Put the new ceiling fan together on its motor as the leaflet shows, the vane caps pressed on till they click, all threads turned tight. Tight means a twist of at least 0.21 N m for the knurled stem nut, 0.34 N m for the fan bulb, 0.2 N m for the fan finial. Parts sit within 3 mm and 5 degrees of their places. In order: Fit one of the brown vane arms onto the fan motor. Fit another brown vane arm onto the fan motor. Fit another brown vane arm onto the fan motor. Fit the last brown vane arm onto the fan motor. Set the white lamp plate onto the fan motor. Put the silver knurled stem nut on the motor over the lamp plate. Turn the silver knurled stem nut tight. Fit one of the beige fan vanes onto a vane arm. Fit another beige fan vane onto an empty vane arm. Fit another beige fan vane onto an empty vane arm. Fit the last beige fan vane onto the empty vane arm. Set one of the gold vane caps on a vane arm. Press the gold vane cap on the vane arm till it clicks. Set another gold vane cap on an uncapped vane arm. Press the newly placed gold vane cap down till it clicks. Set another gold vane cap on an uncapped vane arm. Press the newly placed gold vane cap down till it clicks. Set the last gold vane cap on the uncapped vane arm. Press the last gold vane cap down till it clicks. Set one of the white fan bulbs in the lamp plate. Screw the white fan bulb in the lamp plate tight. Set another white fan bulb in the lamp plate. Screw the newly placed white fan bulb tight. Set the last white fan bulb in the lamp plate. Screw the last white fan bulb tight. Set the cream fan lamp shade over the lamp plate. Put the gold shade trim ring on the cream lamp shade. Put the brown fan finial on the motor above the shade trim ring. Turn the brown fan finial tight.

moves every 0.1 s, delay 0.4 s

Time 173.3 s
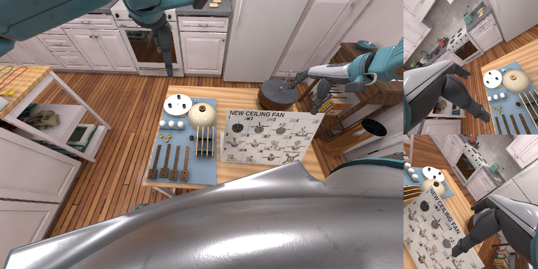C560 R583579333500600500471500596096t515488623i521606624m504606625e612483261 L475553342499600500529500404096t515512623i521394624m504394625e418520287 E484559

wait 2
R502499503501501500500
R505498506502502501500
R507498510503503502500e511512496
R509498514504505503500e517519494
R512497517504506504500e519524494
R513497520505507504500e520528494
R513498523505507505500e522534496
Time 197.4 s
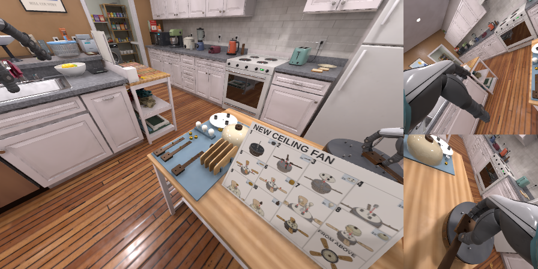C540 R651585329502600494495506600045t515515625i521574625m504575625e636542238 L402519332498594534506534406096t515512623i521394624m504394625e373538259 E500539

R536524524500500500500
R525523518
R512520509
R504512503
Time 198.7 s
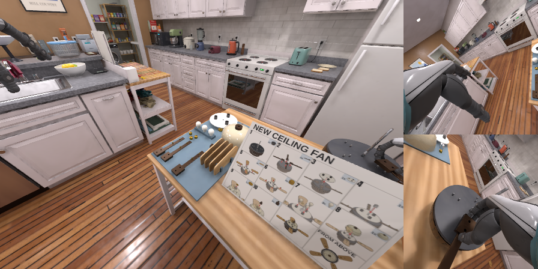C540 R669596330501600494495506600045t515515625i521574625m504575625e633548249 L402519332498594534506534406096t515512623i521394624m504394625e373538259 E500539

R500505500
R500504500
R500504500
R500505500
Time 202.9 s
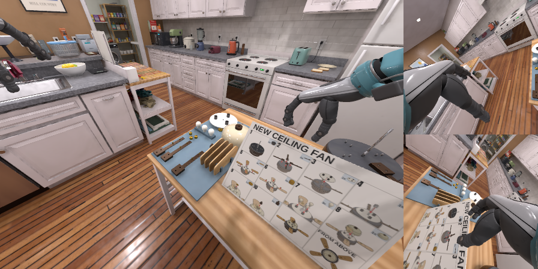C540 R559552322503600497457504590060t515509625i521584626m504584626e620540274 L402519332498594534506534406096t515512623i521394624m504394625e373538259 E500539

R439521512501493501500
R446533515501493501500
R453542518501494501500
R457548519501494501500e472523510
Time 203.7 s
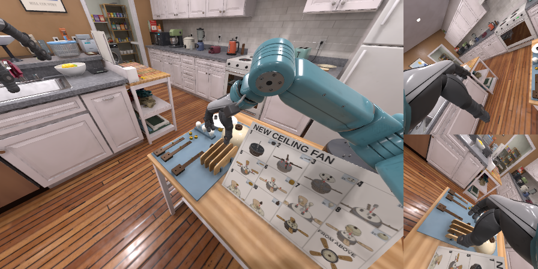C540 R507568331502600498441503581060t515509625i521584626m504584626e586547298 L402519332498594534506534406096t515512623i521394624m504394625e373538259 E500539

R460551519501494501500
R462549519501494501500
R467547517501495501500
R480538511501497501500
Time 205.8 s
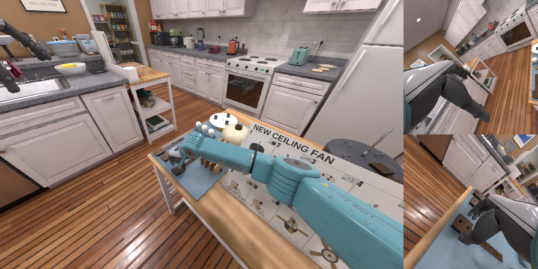C540 R473628347500600500428500569047t515517624i521579625m504580625e553573296 L402519332498594534506534406096t515512623i521394624m504394625e373538259 E500539

hold
Rt500505500i500495500m500495500
hold
Rt500505500i500495500
Rt500504500i500495500m500495500
Rt500504500i500495500m500495500
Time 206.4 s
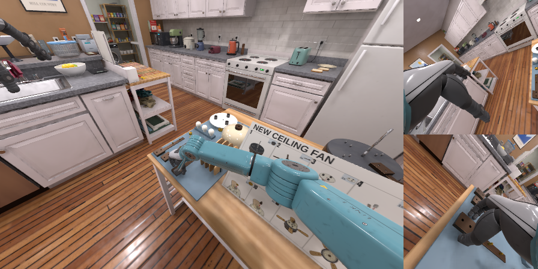C540 R473629347500600500428500569053t515513624i521580625m504581625e553573295 L402519332498594534506534406096t515512623i521394624m504394625e373538259 E500539

Rt500504500
Rt500504500i500496500m500495500
Rt500499500i500501500m500495500
Rt500504499i500498500m500499500
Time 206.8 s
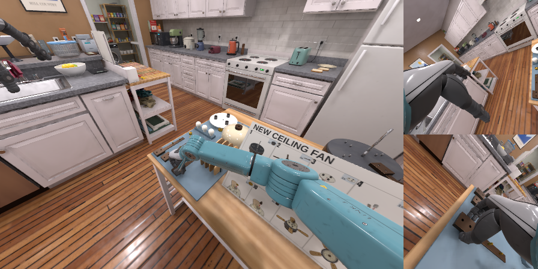C540 R473629347500600500428500569040t515519624i521573625m504574625e553573295 L402519332498594534506534406096t515512623i521394624m504394625e373538259 E500539

Rt501515497i500492498m500497499
Rt502526494i500485497m501494498
Rt502527493i500484496m501492497
Ri499483496m501490497
Rt502526492i499482495m500490497
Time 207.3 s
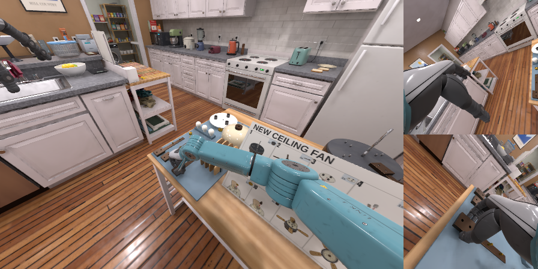C540 R473629347500600500428500569038t515519624i521572625m504572626e553573295 L402519332498594534506534406096t515512623i521394624m504394625e373538259 E500539

R500498500
R500489500
R503477501
R513463505501500499500
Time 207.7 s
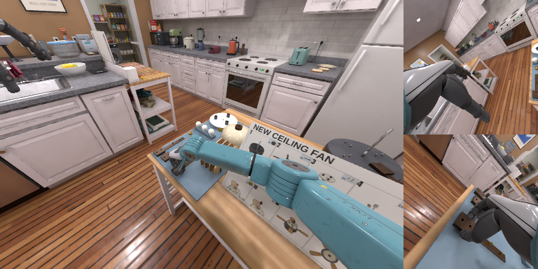C540 R473629347500600500428500569034t516522624i521571625m505571625e553573295 L402519332498594534506534406096t515512623i521394624m504394625e373538259 E500539

R525453510502500497500e524475510
R535449514503500496500e530471510
R541449516504501496500e532472507
R546453519504502496500e531474504
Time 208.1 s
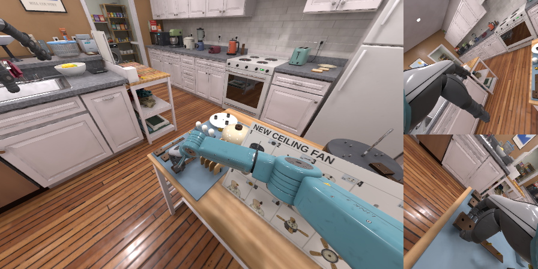C540 R475620348501600501428500569034t516522624i521571625m504571625e557569297 L402519332498594534506534406096t515512623i521394624m504394625e373538259 E500539

R548456521503503495500
R550460522503505495500
R551462522503507496500
R553464521503508496500
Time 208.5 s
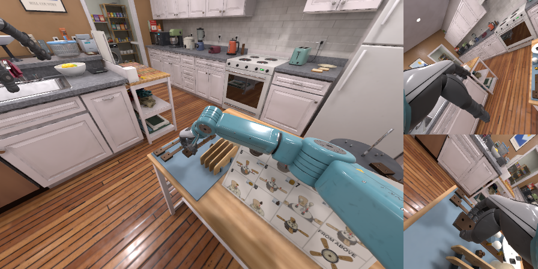C540 R492599355506600507429500570034t516522624i521571625m504571625e570558300 L402519332498594534506534406096t515512623i521394624m504394625e373538259 E500539

R554465520503508496500
R555467519503509496500e523480494
R556469518503510497500e522480493
R558471516502510497500
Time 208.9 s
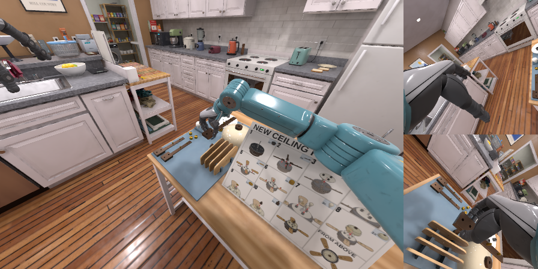C540 R514583365513599510436501576034t516522624i521571625m504571625e581549300 L402519332498594534506534406096t515512623i521394624m504394625e373538259 E500539

R559472514502511498500
R560474512502511498500
R561476510502512498500
R562478508501513499500
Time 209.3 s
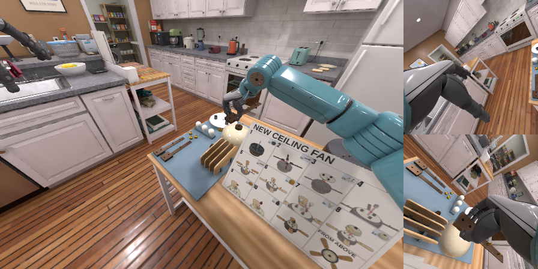C540 R538569373519597512447500585034t516522624i521571625m504571625e590541297 L402519332498594534506534406096t515512623i521394624m504394625e373538259 E500539

R563479505501513500500e518488488
R563481501501513500500e518489488
R564483498501513500500e518491487
R564485496501513501500e518493485
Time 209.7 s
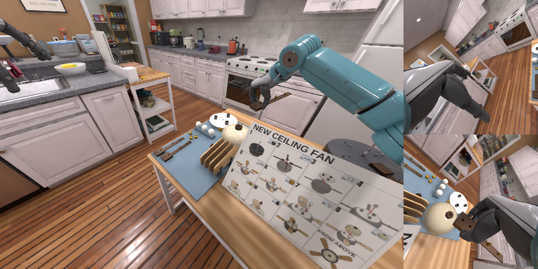C540 R565559377523597510462499593034t516522624i521571625m504571625e598537293 L402519332498594534506534406096t515512623i521394624m504394625e373538259 E500539

R564486493501514502500
R563489489501514502500
R563491486501514503500
R563494483500515504500
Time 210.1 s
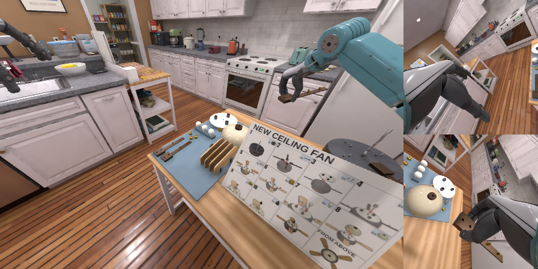C540 R588553377523597507478498598034t516522624i521571625m504571625e604534289 L402519332498594534506534406096t515512623i521394624m504394625e373538259 E500539

R562496480500515504500
R560499476500514504500
R559502473501514505500
R557506470501515506500e518501479
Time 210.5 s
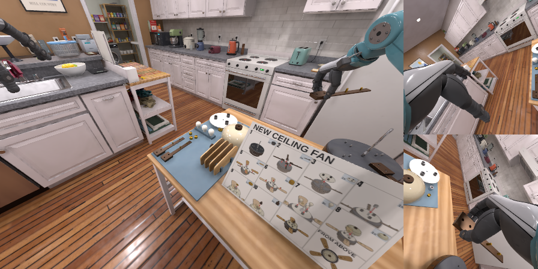C540 R619548371519598503502496600034t516522624i521571625m504571625e613532281 L402519332498594534506534406096t515512623i521394624m504394625e373538259 E500539

R555509468500515506500e517499478
R552509468500514506500e513501482
R548509470500513506500e509503485
R537507476500510504500e507499490
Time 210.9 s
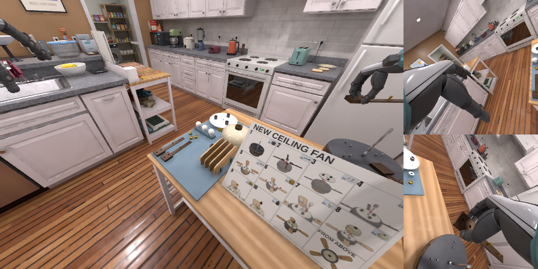C540 R641549362512599501521497598034t516522624i521571625m504571625e618532275 L402519332498594534506534406096t515512623i521394624m504394625e373538259 E500539

R525505484500507503500
R511501493
R503500498
R500500500500500499500
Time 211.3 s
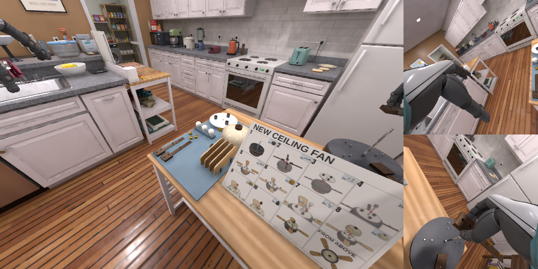C540 R664553348502600499542500591034t516522624i521571625m504571625e625532266 L402519332498594534506534406096t515512623i521394624m504394625e373538259 E500539

hold
hold
hold
B495497499
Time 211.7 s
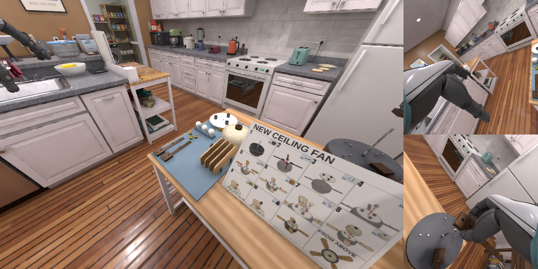C540 R667553346501600500544500590034t516522624i521571625m504571625e625532266 L402519332498594534506534406096t515512623i521394624m504394625e373538259 E500539

B487491496
B477484494
B468478492
B460474490
B454470488
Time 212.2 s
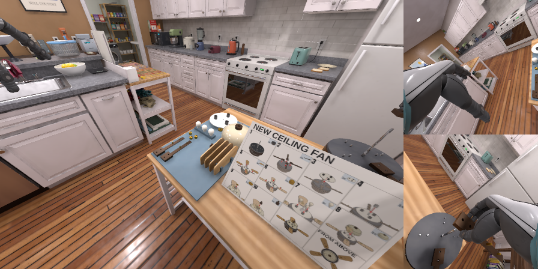C540 R667553346501600499544500590034t516522624i521571625m504571625e627532264 L402519332498594534506534406096t515512623i521394624m504394625e374538258 E500539

B450467486
B447465486
B446465486
B448466486
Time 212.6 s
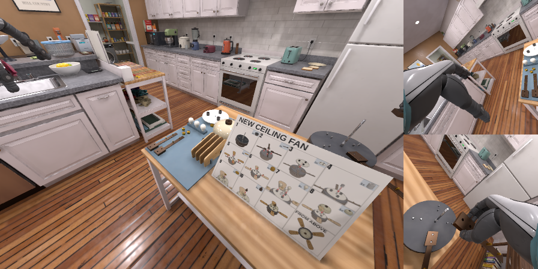C540 R667553346501600499544500590034t516522624i521571625m504571625e625532265 L402519332498594534506534406096t515512623i521394624m504394625e373538259 E500539

B451467487
B455470488
B461474490
B468479492
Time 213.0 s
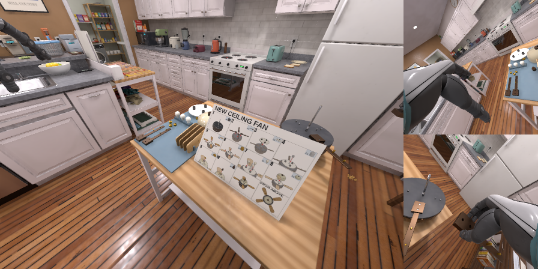C540 R667553346501600500544500590034t516522624i521571625m504571625e627532262 L402519332498594534506534406096t515512623i521394624m504394625e375538257 E500539

B477484494
B486491496
B495496499
B499494508
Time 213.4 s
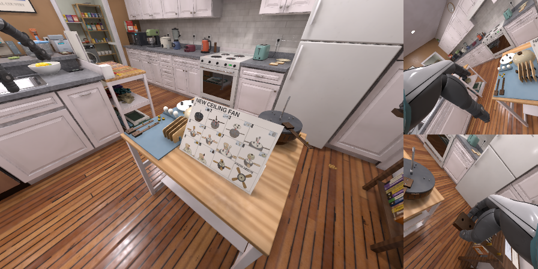C540 R667553346501600500544500590034t516522624i521571625m504571625e626532264 L402518332498594534506534406096t515512623i521394624m504394625e374538258 E500539

B499485520
B498474533
B497464545
Rt501525493m500490496 B496455555
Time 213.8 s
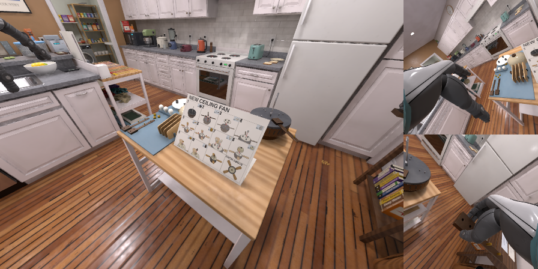C540 R667553346501600500544500590034t516522624i521571625m504571625e625532267 L402519332498594534506534406096t515512623i521394624m504394625e373538258 E500539

B496449563
B496445569
B497442573
B497441574
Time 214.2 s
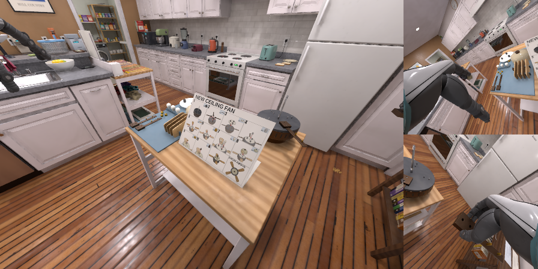C540 R667553346501600500544500590034t516522624i521571625m504571625e627532268 L402519332498594534506534406096t515512623i521394624m504394625e374538256 E500539

B497443573
B497446569
B497451562
B497458554
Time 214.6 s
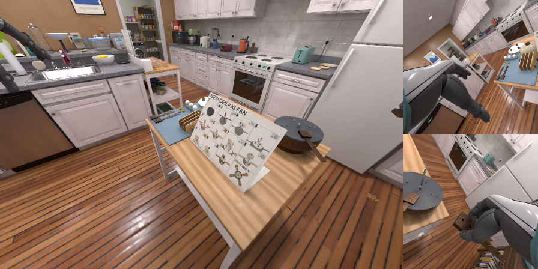C540 R667553346501600500544500590034t515522624i521571625m504571625e627532269 L402519332498594534506534406096t515512623i521394624m504394625e375538255 E500539

B497466544
B498475532
B499484520
hold
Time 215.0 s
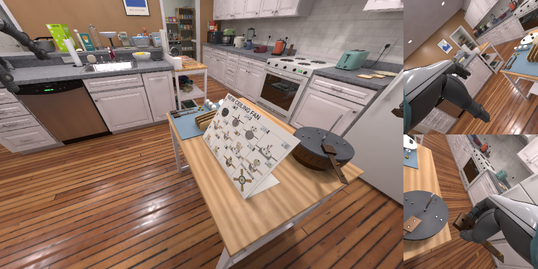C540 R667553346501600499544500590034t515522624i521571625m504571625e626532268 L402519332498594534506534406096t515512623i521394624m504394625e374538256 E500539

hold
hold
hold
hold
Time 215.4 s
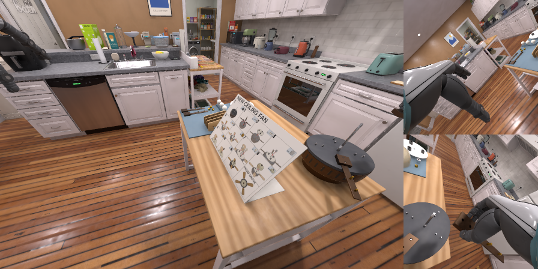C540 R667553346501600499544500590034t515522624i521571625m504571625e625532266 L402519332498594534506534406096t515512623i521394624m504394625e372538259 E500539

hold
hold
R500508500
R500518500
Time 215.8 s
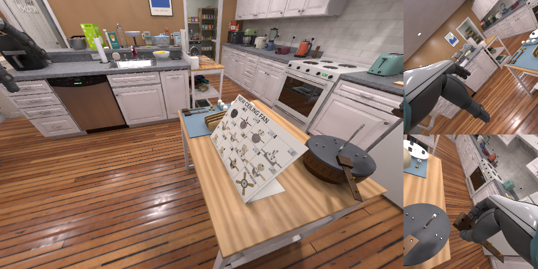C540 R667553346501600500544500590034t515522624i521571625m504571625e625532266 L402519332498594534506534406096t515512623i521394624m504394625e373538259 E500539

R500532499
R499544499
R499554499
R499558500
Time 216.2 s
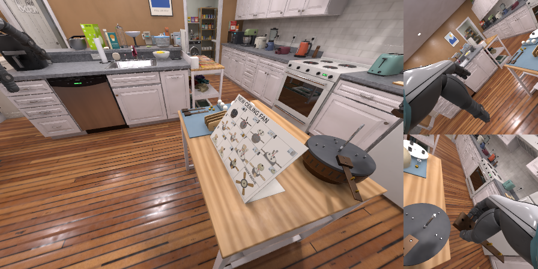C540 R667556346501600499544500590034t515522624i521571625m504571625e626534264 L402519332498594534506534406096t515512623i521394624m504394625e373538259 E500539

R499556499
R499550499
R500537499
R500524500
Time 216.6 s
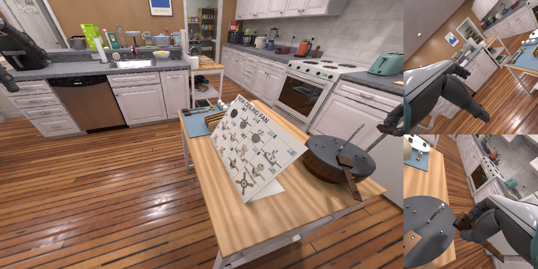C540 R667576346501600499544500590034t515522624i521571625m504571625e630543258 L402519332498594534506534406096t515512623i521394624m504394625e373538259 E500539

R500511500
hold
hold
hold
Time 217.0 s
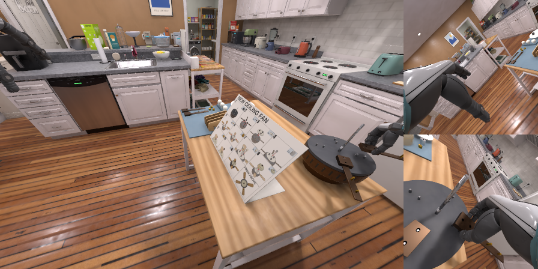C540 R667595345501600499544500590034t515522624i521571625m504571625e630548256 L402519332498594534506534406096t515512623i521394624m504394625e373538259 E500539

R500500500
hold
hold
hold
R499500500500499499500
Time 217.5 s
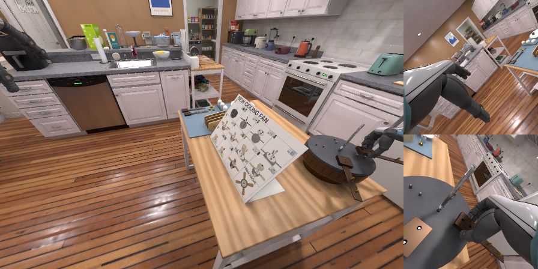C540 R667597345501600500544500590034t515522624i521571625m504571625e630549256 L402519332498594534506534406096t515512623i521394624m504394625e373538259 E500539

R498502501
R499504501499499498500
R499505501
R499505500
R499505500
R500505500
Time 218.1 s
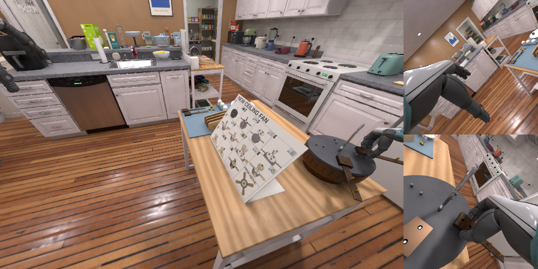C540 R666598346503600499543500590034t515522624i521571625m504571625e630549256 L402519332498594534506534406096t515512623i521394624m504394625e373538259 E500539

R500505500
R500504500
R500504500
R500504500
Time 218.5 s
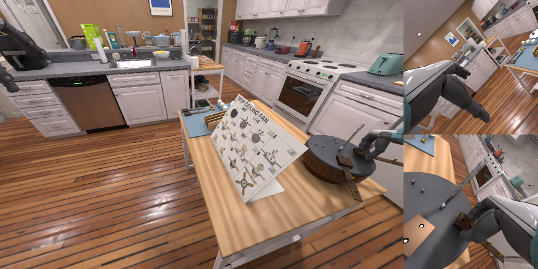C540 R666600346503600499543500590034t515522624i521571625m504571625e630550256 L402519332498594534506534406096t515512623i521394624m504394625e373538259 E500539

R500504500
R500503500e500497500
hold
hold
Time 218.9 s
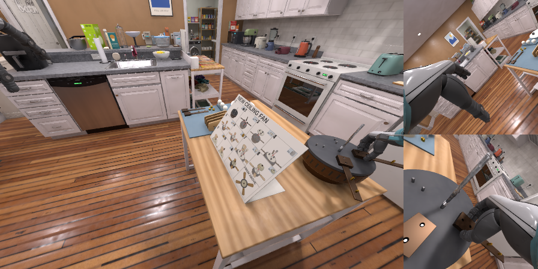C540 R666602346503600499543500590034t515522624i521571625m504571625e630550256 L402519332498594534506534406096t515512623i521394624m504394625e373538259 E500539

R500501500
hold
hold
Rt501513497i500491498m500495498
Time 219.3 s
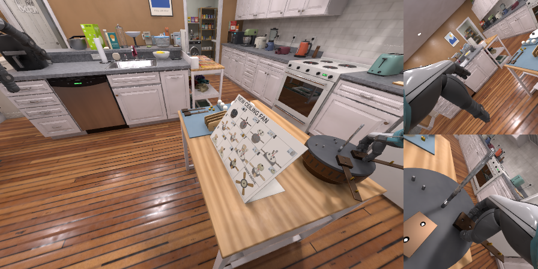C540 R666603346503600499543500590035t515521624i521571625m504571625e630550257 L402519332498594534506534406096t515512623i521394624m504394625e373538259 E500539

Rt500501500i500499500m500499500
Rt500499500i500501500m500501500
R500499500t500499500i500502500m500502500
R500491500t500499500i500502500m500502500
R499480499500499500500t500498500i500503500m500503500
R492472496500495500500t500494500i500506500m500506500
R486469493500491500500t500495500i500505500m500505500
R482471491500489500500t500497500
R480473490500487500500
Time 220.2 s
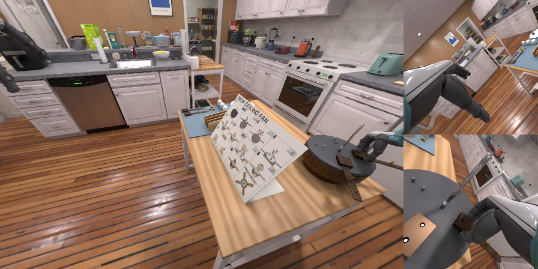C540 R666599346503600499543500590040t515519624i521574625m503574625e630549256 L402519332498594534506534406096t515512623i521394624m504394625e373538259 E500539

R479474489499487500500m501500500
R478474489499487501500
R478474489499487501500
R479474489499486500500
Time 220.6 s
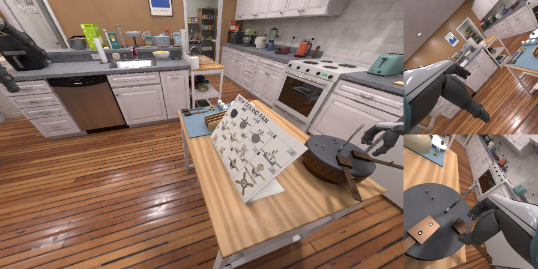C540 R659587342504600499528499596049t515515624i521579625m503579625e633545250 L402519332498594534506534406096t515512623i521394624m504394625e373538259 E500539

R479474490500486500500
R479474490500487501500
R479474489499487501500
R479474489499487501500
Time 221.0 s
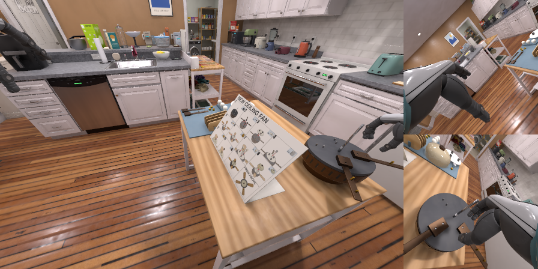C540 R650575337504600499509501600049t515514624i521579625m504579625e635542245 L402519332498594534506534406096t515512623i521394624m504394625e373538259 E500539

R479475490499487501500
R479474490499487500500
R478474490500487500500
R478474489500487501500
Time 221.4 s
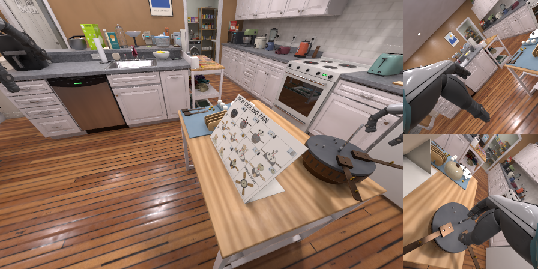C540 R642566333504600499491501600049t515514624i521579625m504579625e635541243 L402519332498594534506534406096t515512623i521394624m504394625e373538259 E500539

R478475489499486501500
R477476490499486500500
R476478491499486500500
R473481491499486501500
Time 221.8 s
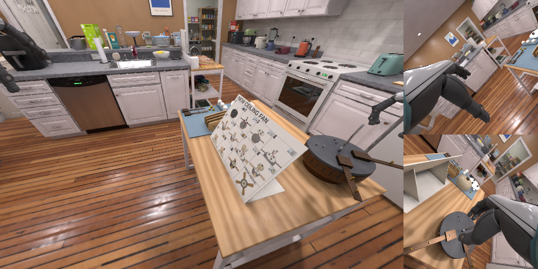C540 R633554329504600500472501596049t515514624i521579625m504579625e635539243 L402519332498594534506534406096t515512623i521394624m504394625e373538259 E500539

R471485492499486501500e499495506
R469489493499486500500
R467494493499487500500
R465498494500487500500
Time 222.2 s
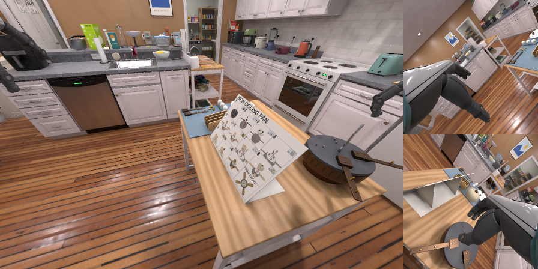C540 R621544324503600500451502587049t515514624i521579625m504579625e634537248 L402519332498594534506534406096t515512623i521394624m504394625e373538259 E500539

R465499495500487500500
R465500496499486501500
R465500496499486501500
R466500495499487500500
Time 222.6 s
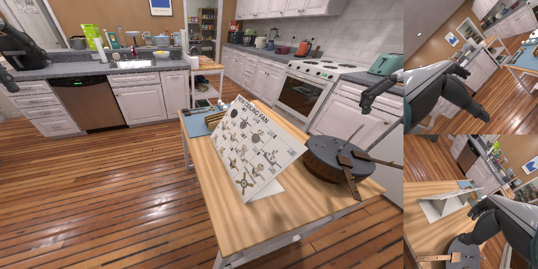C540 R607540321504600500434503575049t515514624i521579625m504579625e633536250 L402519332498594534506534406096t515512623i521394624m504394625e373538259 E500539

R465500495500487500500
R465500496500487500500
R465500496499487500500e493496515
R465500495499487500500
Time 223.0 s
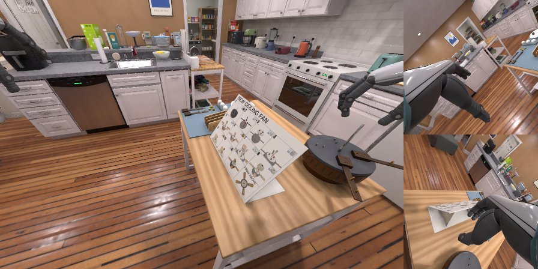C540 R592540318504600500421503561049t515514624i521579625m504579625e631536256 L402519332498594534506534406096t515512623i521394624m504394625e373538259 E500539

R465500495500487500500
R465500495500487501500
R465500496500487501500
R465500496499486500500
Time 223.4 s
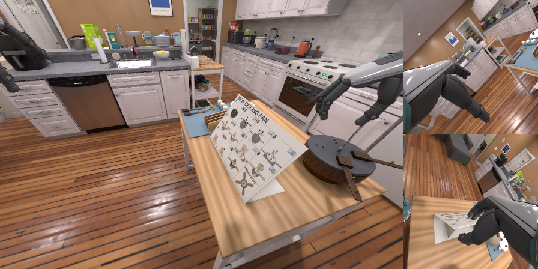C540 R577540316505600500410504544049t515514624i521579625m504579625e628535262 L402519332498594534506534406096t515512623i521394624m504394625e373538259 E500539

R465500495499486500500
R465500495500487500500
R465501496500487500500
R466502496500487500500e481495520
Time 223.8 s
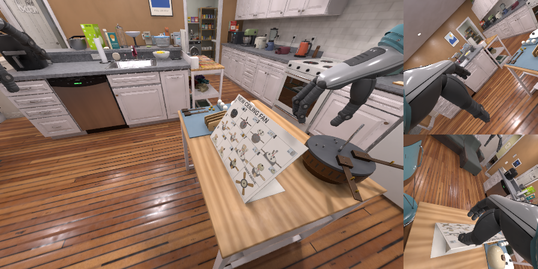C540 R562540314505600500403504525049t515514624i521579625m504579625e622535271 L402519332498594534506534406096t515512623i521394624m504394625e373538259 E500539

R466505498500486500500
R467509499500486500500
R469514501499486500500
R471517503500486500500
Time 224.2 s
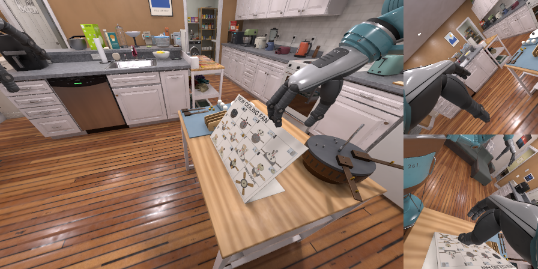C540 R547541312505600501400505506049t515514624i521579625m504579625e615534280 L402519332498594534506534406096t515512623i521394624m504394625e373538259 E500539

R473521504500486500500
R475523505500487500500
R477525507500487500500
R477526508500487500500
